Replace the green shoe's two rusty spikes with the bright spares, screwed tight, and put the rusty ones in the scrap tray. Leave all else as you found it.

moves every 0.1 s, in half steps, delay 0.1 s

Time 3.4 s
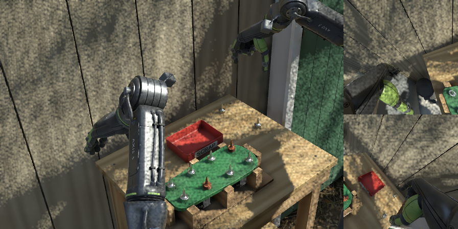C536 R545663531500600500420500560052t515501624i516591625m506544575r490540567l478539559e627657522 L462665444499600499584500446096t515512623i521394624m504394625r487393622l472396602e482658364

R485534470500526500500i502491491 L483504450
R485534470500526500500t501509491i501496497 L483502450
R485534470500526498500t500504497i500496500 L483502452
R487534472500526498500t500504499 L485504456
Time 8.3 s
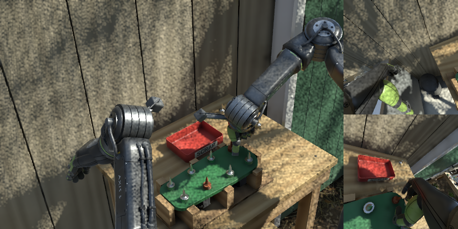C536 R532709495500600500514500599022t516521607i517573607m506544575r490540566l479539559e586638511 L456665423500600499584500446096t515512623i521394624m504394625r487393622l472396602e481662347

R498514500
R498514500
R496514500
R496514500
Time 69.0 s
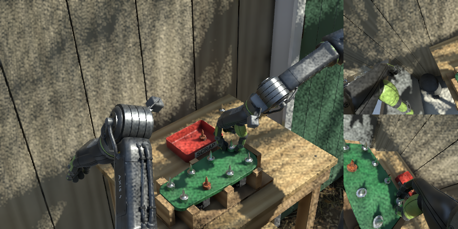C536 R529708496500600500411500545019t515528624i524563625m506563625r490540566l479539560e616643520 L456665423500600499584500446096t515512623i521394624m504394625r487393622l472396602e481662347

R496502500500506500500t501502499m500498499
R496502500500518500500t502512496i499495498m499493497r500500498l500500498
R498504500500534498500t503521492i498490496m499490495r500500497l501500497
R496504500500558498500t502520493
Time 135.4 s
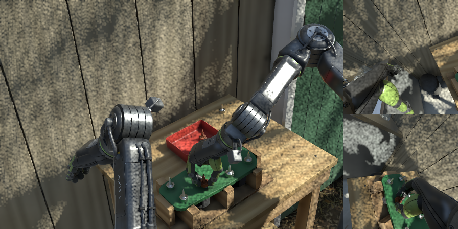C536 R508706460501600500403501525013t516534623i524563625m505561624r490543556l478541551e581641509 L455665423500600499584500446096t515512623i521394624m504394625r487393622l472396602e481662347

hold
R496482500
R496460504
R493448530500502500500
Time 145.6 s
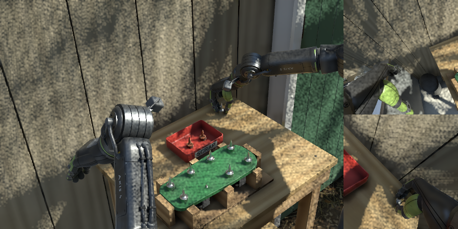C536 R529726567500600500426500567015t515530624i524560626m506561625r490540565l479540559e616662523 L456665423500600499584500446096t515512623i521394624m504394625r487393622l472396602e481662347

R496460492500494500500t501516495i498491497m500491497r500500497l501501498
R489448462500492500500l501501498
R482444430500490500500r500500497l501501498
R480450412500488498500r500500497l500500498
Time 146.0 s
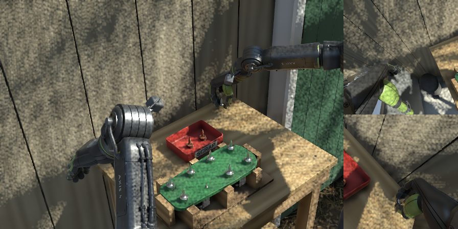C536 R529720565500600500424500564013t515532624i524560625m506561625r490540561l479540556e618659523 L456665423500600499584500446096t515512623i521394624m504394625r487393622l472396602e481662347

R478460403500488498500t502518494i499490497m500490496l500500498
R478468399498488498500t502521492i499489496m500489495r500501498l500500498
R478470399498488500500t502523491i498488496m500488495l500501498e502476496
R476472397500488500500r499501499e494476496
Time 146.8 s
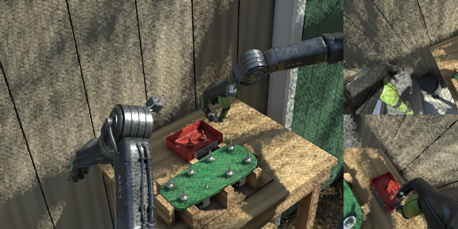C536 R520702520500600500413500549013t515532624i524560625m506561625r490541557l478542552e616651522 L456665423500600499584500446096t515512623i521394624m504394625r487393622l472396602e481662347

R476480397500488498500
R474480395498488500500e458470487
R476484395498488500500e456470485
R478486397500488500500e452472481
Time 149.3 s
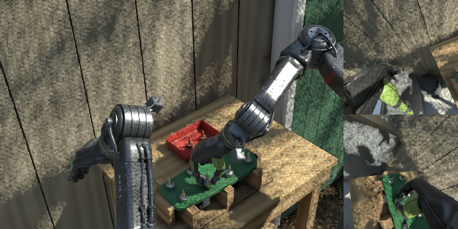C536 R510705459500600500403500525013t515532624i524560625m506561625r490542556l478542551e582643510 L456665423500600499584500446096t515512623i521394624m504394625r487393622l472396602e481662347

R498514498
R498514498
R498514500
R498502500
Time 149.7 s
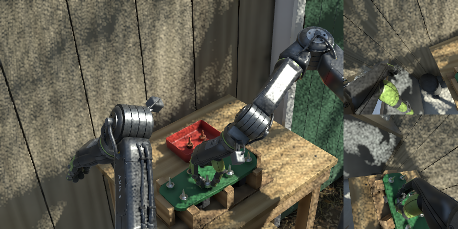C536 R510707459500600500403500525013t514532624i524559625m506560625r490543556l478542551e582644511 L456665423500600499584500446096t515512623i521394624m504394625r487393622l472396602e481662347

hold
hold
Rt503523492
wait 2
R496504500500502500500
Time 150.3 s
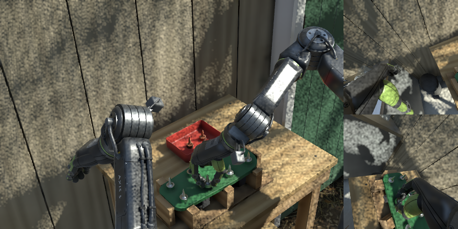C536 R510707459500600500403500525013t514532624i524559625m506560625r490543556l478542551e582644511 L456665423500600499584500446096t515512623i521394624m504394625r487393622l472396602e481662347

R496504500500512500500
R496504498500524498500
R496506498500538498500
R496506500502554500500
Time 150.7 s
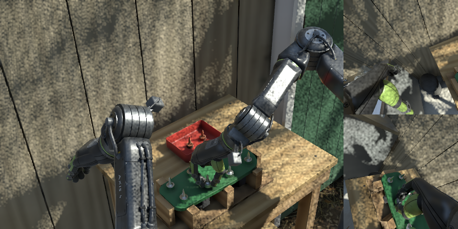C536 R510707459500600500405500531013t514532624i524559625m506560625r490543556l478542551e580643509 L456665423500600499584500446096t515512623i521394624m504394625r487393622l472396602e481662347

R496506500502572500500
R494506500502586498500
R494504500502590498500
R496506500502592498500
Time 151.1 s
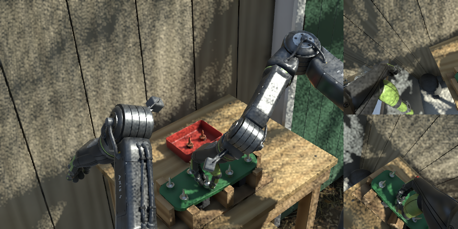C536 R509707459500600500435500576013t514532624i524559625m506560625r490543556l478542551e569641500 L456665423500600499584500446096t515512623i521394624m504394625r487393622l472396602e481662347

R496506500502592500500
R496506500500590500500
R498506500500590498500
R498504500500590498500
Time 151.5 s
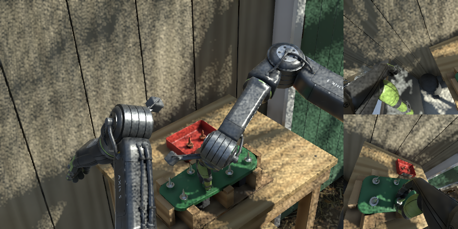C536 R509707460500600500499500600013t514532624i524559625m506560625r490543556l478542551e557644489 L456665423500600499584500446096t515512623i521394624m504394625r487393622l472396602e481662347

R496504500502590500500t504523492
R496504500502590500500
R498506500500588498500
R498504500500590500500
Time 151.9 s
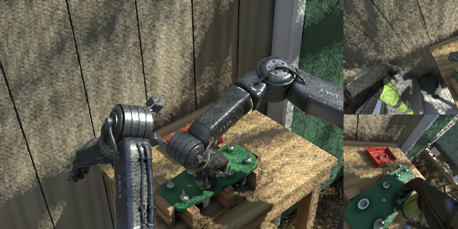C536 R509708460500600500563500578013t514532624i524559625m506560625r490543556l478542551e551648482 L456665423500600499584500446096t515512623i521394624m504394625r487393622l472396602e481662347

R498506500502590500500
R498508500502590500500
R498508498500590500500
R498508498500590500500
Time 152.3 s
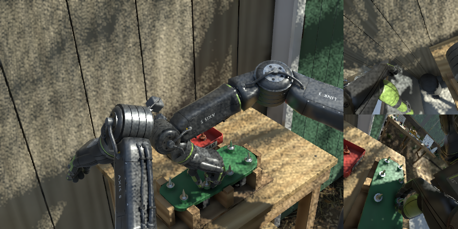C536 R509708460500600501598500520013t514532624i524559625m506560625r490543556l478542551e550649480 L456665423500600499584500446096t515512623i521394624m504394625r487393622l472396602e481662347

R498506498500588500500
R498506498500590500500
R498508496500590500500
R498506496500590500500
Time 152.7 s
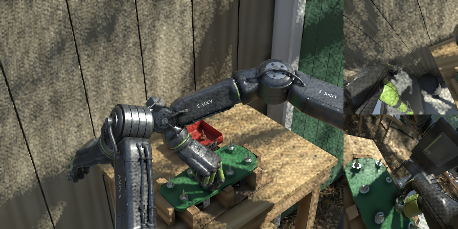C536 R509708460500600500592500461013t515532624i524559625m506560625r490543556l478542551e554652488 L456665423500600499584500446096t515512623i521394624m504394625r487393622l472396602e481662347

R496506498500590500500
R496506498500590500500
R496506498502590502500
R496506498502590502500
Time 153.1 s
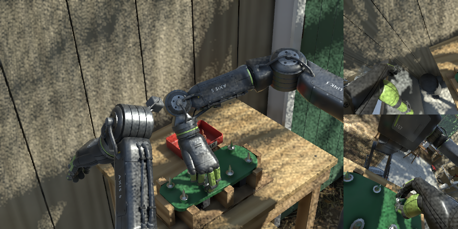C536 R509708460501600500546500411013t515531624i524559625m506560625r490543556l478542551e565651500 L456665423500600499584500446096t515512623i521394624m504394625r487393622l472396602e481662347

R496506498500588500500
R496506498500572500500
R496506498500552502500
R496506500500528502500
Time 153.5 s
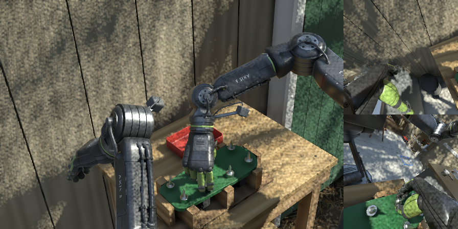C536 R509708460501600500482500402013t515531624i524559625m506559625r490543556l478542551e578646509 L456665423500600499584500446096t515512623i521394624m504394625r487393622l472396602e481662347

hold
hold
R496504500500500500500
hold
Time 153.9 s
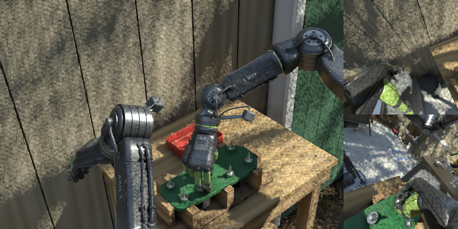C536 R509708460501600499464500407013t515531624i524559625m506559625r490543556l478542551e581644510 L456665423500600499584500446096t515512623i521394624m504394625r487393622l472396602e481662347

hold
hold
R496504498502494502500t502520493i498490497m500490496
R496504498502486502500t501509498i499496499m500496499
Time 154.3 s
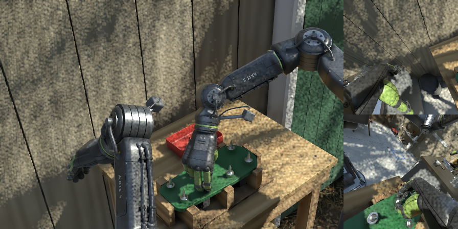C536 R509708460501600499464499407013t515531624i524559625m506559625r490543556l478542551e581644510 L456665423500600499584500446096t515512623i521394624m504394625r487393622l472396602e481662347

R496504498502472500500t500499500i500501500m500501500
R496504498500456500500t499497500i500503500m500503500
R498504500500428502500t499496500i500504500m500505500
R500502500500404502500t499493500i500510500m500510500r500498503l500499503
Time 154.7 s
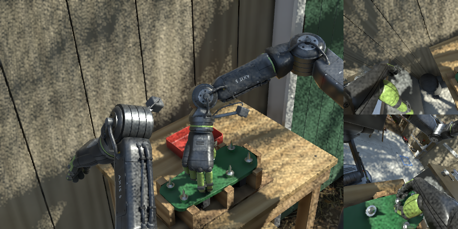C536 R509708459501600500482500402017t516528624i524561626m506560625r490543556l478542551e577647509 L456665423500600499584500446096t515512623i521394624m504394625r487393622l472396602e481662347

R500502500500396500500t499495500r500497504
R498502500500396500500t500498500i500505500m500505500r500498506l501498506
R498502500500396500500l501499503
R498502500500394500500
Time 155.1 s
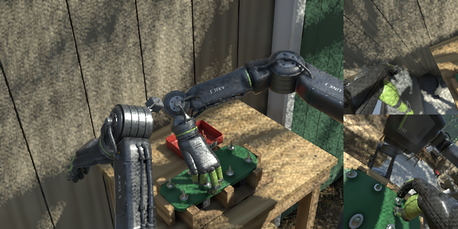C536 R509708459500600500562500421032t515523624i524570626m506570625r490540561l478540555e562653498 L456665423500600499584500446096t515512623i521394624m504394625r487393622l472396602e481662347

R498502500500394500500r500500502l500500502e457490439
R498500500500396500500r500500502e469474445
R498500502502396500500r500500502e481450448
R498502504502396500500r500500502l500500502
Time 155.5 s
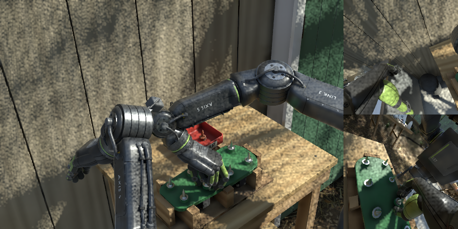C536 R510708459500600499598500479031t515524624i524570626m506570625r490540564l478539557e552651484 L456665423500600499584500446096t515512623i521394624m504394625r487393622l472396602e481662347

R496502504500396500500r500500502e500462480
R496504502498396500500
R496504500500396500500l501500501e516450496
R496504500500398500500e524446503
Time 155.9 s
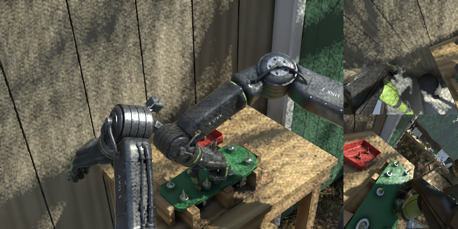C536 R510708460500600499577500563031t515524624i524570626m506570625r490540566l478539559e551643478 L456665423500600499584500446096t515512623i521394624m504394625r487393622l472396602e481662347

R496502498500396498500
R498504500498396498500
R496504500498398500500
R496504500498398500500
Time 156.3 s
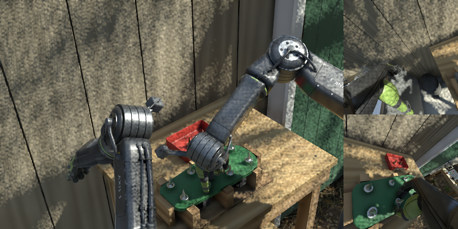C536 R509708460501600500509500600031t515524624i524570626m506570625r490540566l479539560e557634481 L456665423500600499584500446096t515512623i521394624m504394625r487393622l472396602e481662347

R496504498498396500500
R498504498498396500500
R498504498500398500500
R498506498500402500500
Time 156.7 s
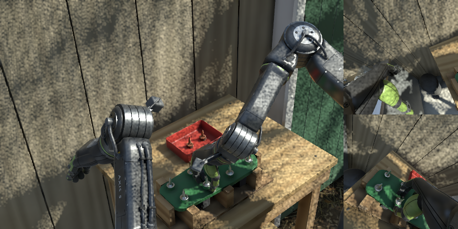C536 R509708460501600499443501582031t515524624i524570626m506570625r490540566l479539560e568632494 L456665423500600499584500446096t515512623i521394624m504394625r487393622l472396602e481662347

R498506498498418500500
R496504500498438500500
R496504500500462500500
R496504500500482500500
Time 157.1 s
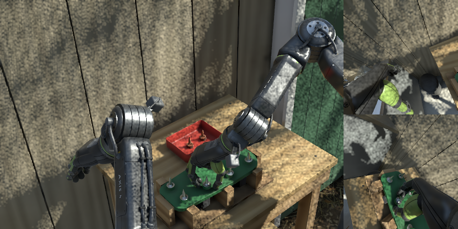C536 R509708460501600500405500530031t515524624i524570626m506570625r490540566l479539560e580635506 L456665423500600499584500446096t515512623i521394624m504394625r487393622l472396602e481662347

hold
R498504500498498500500
hold
R496502500
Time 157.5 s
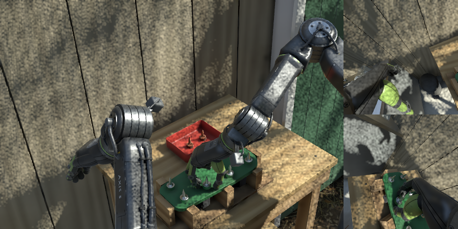C536 R509708460500600500403500525031t515524624i524570626m506570625r490540566l479539560e582636507 L456665423500600499584500446096t515512623i521394624m504394625r487393622l472396602e481662347

Rt500506500i500493500m500495500
R496502500500502500500t500503500i500498500m500499500
R494502500t501511498i499495499m500495499r500500498l500500498
R494502500500504500500t500505500i500494500m500495500r500499500l500499500
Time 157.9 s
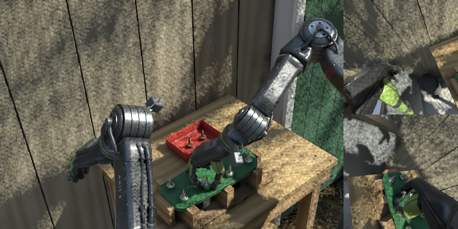C536 R509708460500600500403500525024t515527624i524566626m506567625r490540566l479539560e582636508 L456665423500600499584500446096t515512623i521394624m504394625r487393622l472396602e481662347

R496502500500508500500t500499500i500495500m500496500r500500501
R496502500502518500500i500496500m500496501r500500501l500500501
R496504500502534498500i500497500m500496501
R498504498500558498500t501509498i499496499m500498499r500500499l500501499
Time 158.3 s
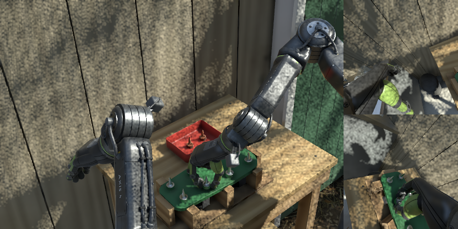C536 R509708460500600500405500532019t515528624i524561626m506563625r490540566l479539560e580636506 L456665423500600499584500446096t515512623i521394624m504394625r487393622l472396602e481662347

R498504500500580500500t501514497i499494498m500497498r500500497l501500497
R498504500502588500500t501514497m500497497l501500497
R498502502502590498500t502515496i499493497m500495497r500500497
R498504502502590498500t502517495i498491497m499494497r500500497l501500497
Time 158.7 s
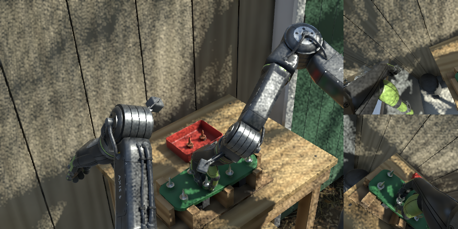C536 R509708460500600499436501577015t515530624i524560625m506561625r490540564l479539557e569634497 L456665423500600499584500446096t515512623i521394624m504394625r487393622l472396602e481662347

R498504502502590500500t503519494i498490497m499493497r500500497
R498504500502590500500t503521492i498489496m499492496r500500497
R498504500502590498500t503519494i498490497m500494498r500500497l500500498
R498504500502590498500t503521493i498489496m500493497l500500498
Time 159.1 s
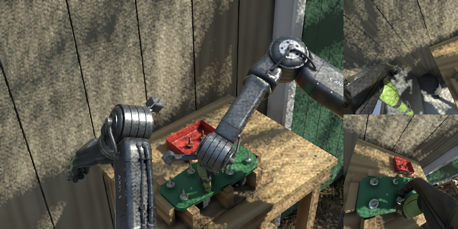C536 R509709460500600500508500600013t514532624i524559625m505560624r490540560l480539554e558637486 L456665423500600499584500446096t515512623i521394624m504394625r487393622l472396602e481662347

R498504500500590500500t504523491i497488495m500491496r500501497
R498504500500590500500l500501499
R498504498502590500500t504522492l500501499
R498504498502590498500i498487495m500491496r499501499
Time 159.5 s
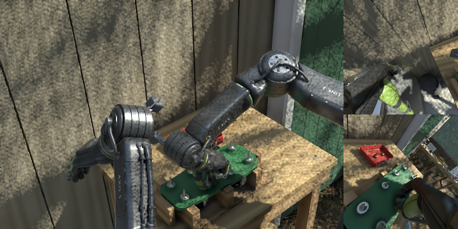C536 R509709460500600500570500572013t515532624i523560625m506561624r491540557l479540552e552643480 L456665423500600499584500446096t515512623i521394624m504394625r487393622l472396602e481662347

R498504498500590500500
R498504498500590500500t503519493i498487495m500493497r499501499l500501499
R498504498500588500500t503522492i498486495m500491497r500502499
R498504498500588500500t502515495i498490496m500495498l500501499
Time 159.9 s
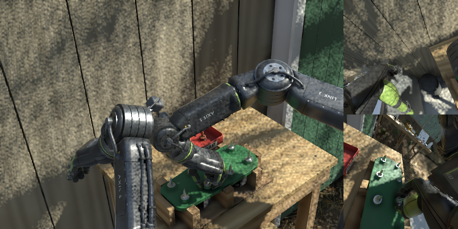C536 R510709460500600500599500511013t515532624i524560625m506560624r490541557l478541551e550649480 L456665423500600499584500446096t515512623i521394624m504394625r487393622l472396602e481662347

R498504496502590500500t502517494i498489496m500494498
R498506496502590498500t502520493i497488495m500493497
R496504496500588500500t503523491i498487495m500492496
R496504498500590500500
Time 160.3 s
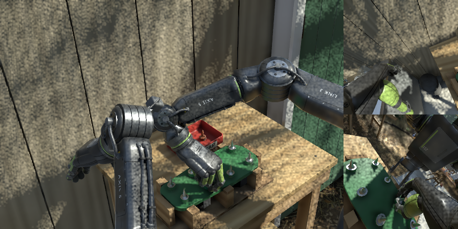C536 R510709460500600500588500453013t515532624i524560625m506560624r490543556l478541551e554651487 L456665423500600499584500446096t515512623i521394624m504394625r487393622l472396602e481662347

R496504498500590500500
R498504498500590500500t503520493i497488496m500494498
R496504498500590500500t503522492i496487495m500493497
R496504498500590500500
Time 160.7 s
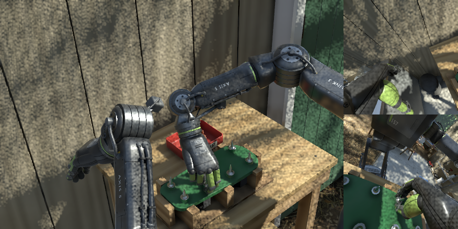C536 R509709460500600500530500405013t515532624i525560625m506560624r490543556l478541551e565650500 L456665423500600499584500446096t515512623i521394624m504394625r487393622l472396602e481662347

R496504498500588498500t503520494i497489496m500494498
R496504498500572500500t504522492i498487495m500493497
R496504498500552500500t503520493i499489496m500494498
R496504498500528500500t504522492i498488496m499493497
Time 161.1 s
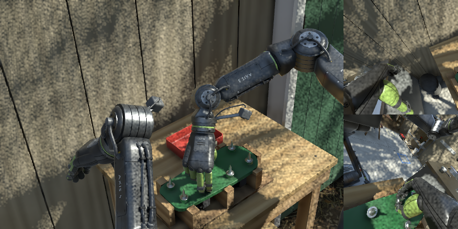C536 R509709460500600500476500403013t514531624i523560625m506560624r490543556l478541551e578644509 L456665423500600499584500446096t515512623i521394624m504394625r487393622l472396602e481662347

Rt504523491i498487495
hold
hold
R496502498500500500500i497488495
hold
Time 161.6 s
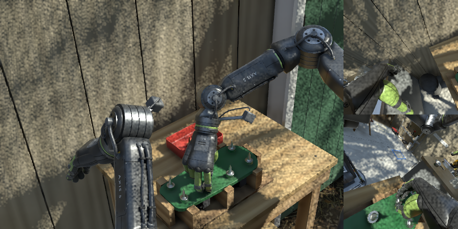C536 R509709460500600500464500407012t514532624i525559625m505560624r490543556l478541551e581642509 L456665423500600499584500446096t515512623i521394624m504394625r487393622l472396602e481662347

hold
hold
R496502498500494500500t503514495i498492497m500496498
R496502498500486500500t501503500i500499500m500499500
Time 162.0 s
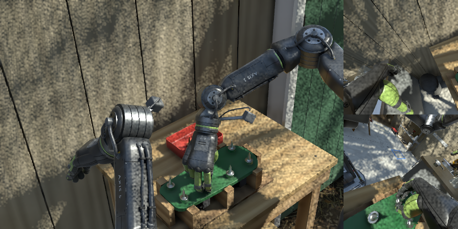C536 R509709460500600499464500407013t514532624i524559625m505560624r490543556l478541551e581642509 L456665423500600499584500446096t515512623i521394624m504394625r487393622l472396602e481662347

R496500498502472500500t500498500i500502500m500502500
R496500498502456500500t500497500i500504500m500504500
R496502500500430500500t499494500i500509500m500508500r500499501l500499501
R496502500498408500500t500494500r500497503l501497503
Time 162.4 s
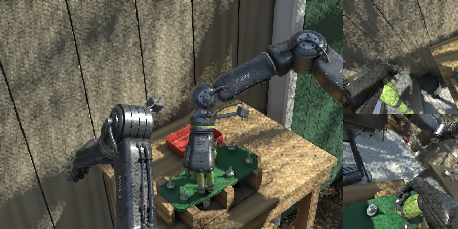C536 R509708459500600500490500401019t515528624i524562625m505563624r490543556l478541551e577645508 L456665423500600499584500446096t515512623i521394624m504394625r487393622l472396602e481662347

R498502500498398500500t500496500i500506500m501505501r500498506l500498505
R498502500500394500500r500499504
R498500500502394500500i499501500r500500503l500500502
R498500500500396500500m500501500r500500502l500501503
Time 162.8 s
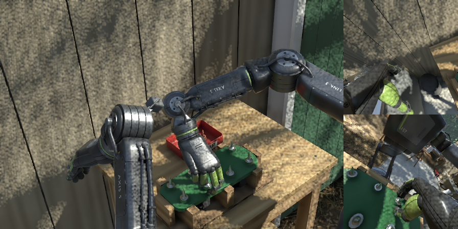C536 R510708459500600499562500422031t514523624i524570625m506569625r490540561l478539556e562651498 L456665423500600499584500446096t515512623i521394624m504394625r487393622l472396602e481662347

R498502502500396500500m500501500r500500502e457494441
R496502502502396500500r500500502
R496502502502396500500r500500502l501500501e477466449
R496502502500396500500r500500502
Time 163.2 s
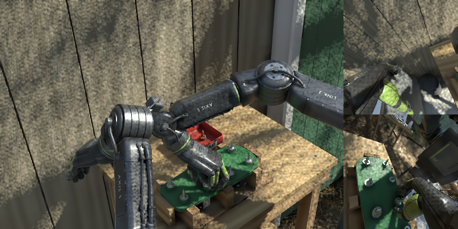C536 R510708459500600499599500489031t514523624i524570625m506570625r490540564l478540558e552651484 L456665423500600499584500446096t515512623i521394624m504394625r487393622l472396602e481662347

R496502502500396500500r500500502l501500501
R496502500500396500500l500499501e506464492
R494502500500396500500e516446494
R496502500500396500500
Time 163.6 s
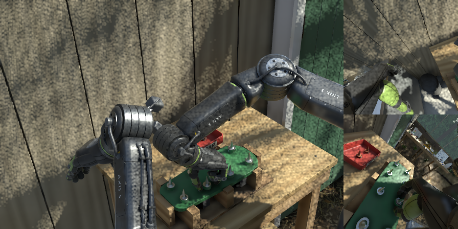C536 R509708460500600499577500564031t514523624i524570625m506570625r490540566l479539559e551644479 L456665423500600499584500446096t515512623i521394624m504394625r487393622l472396602e481662347

R498502500500398500500e530458521
R496504500498398500500
R496504500498398500500
R496504500500398500500
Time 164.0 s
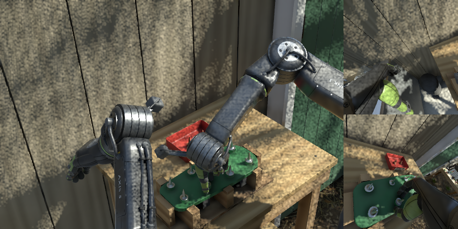C536 R509708460500600500509500600032t514523624i524570625m506570625r490540566l478539559e557635482 L456665423500600499584500446096t515512623i521394624m504394625r487393622l472396602e481662347

R496504498500396500500
R496504498498396500500
R496504498498396500500
R496504498500400500500
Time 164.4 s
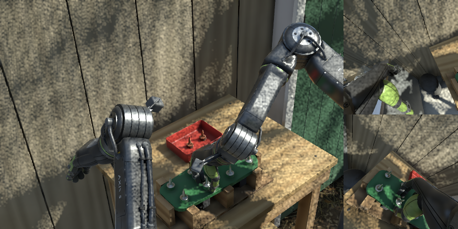C536 R509708460500600500436501576032t514523624i524570625m506570625r490540566l478539559e567633494 L456665423500600499584500446096t515512623i521394624m504394625r487393622l472396602e481662347

R496504498500418500500
R498504500498440500500
R496504500498462500500
R496504500500482500500
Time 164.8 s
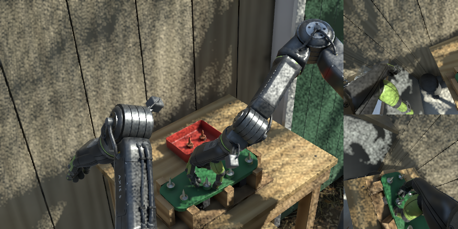C536 R509708459500600500405500530031t514523624i523570625m506570625r490540566l478539559e580636506 L456665423500600499584500446096t515512623i521394624m504394625r487393622l472396602e481662347

R496504500500494500500
hold
R498504500
hold
hold
